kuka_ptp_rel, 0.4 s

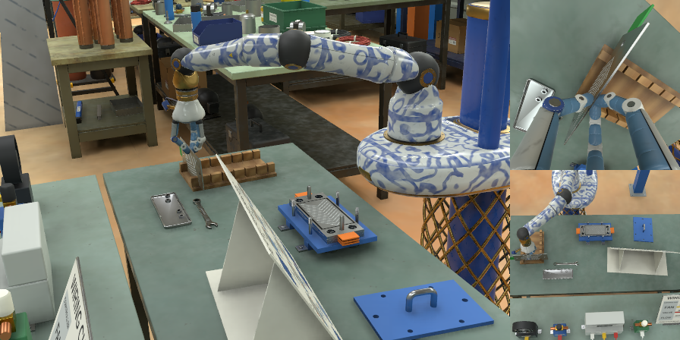R joints 1 71 -63 59 -120 -78 -53, 608 -274 96, 1 -1 -100, -100 -2 -1, 0, tips 0 -10 144, 5 3 142, -5 3 142. Torso joints 592. Base. Camera 978 1385 703, -30 -88 -37, -94 34 -5

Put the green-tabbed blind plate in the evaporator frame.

PTP_REL {A1 -0.03, A2 -0.77, A3 -0.34, A4 -0.18, A5 -0.43, A6 -0.81, A7 0.16}
GRIP(13.0)
SET_thumb({thumb_x 0.0, thumb_y 1.4, thumb_z -0.2})
SET_middle({middle_x 1.5, middle_y -0.4, middle_z -0.3})
